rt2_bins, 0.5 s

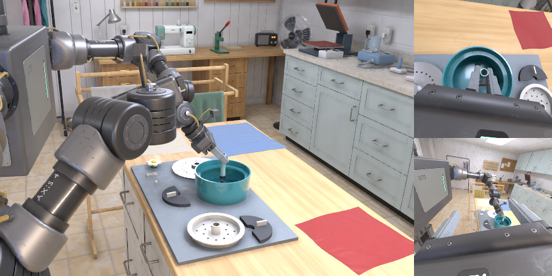R 378 -222 500, -4 100 -7, 93 6 36, 110. L 634 241 140, 69 -2 -72, -3 -100 0, 15. Base. Camera 372 -1037 713, 15 92 -36, 99 -15 2

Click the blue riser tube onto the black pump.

0 128 128 128 128 128 128 0 127 128 124 128 128 128 238 128 128 128
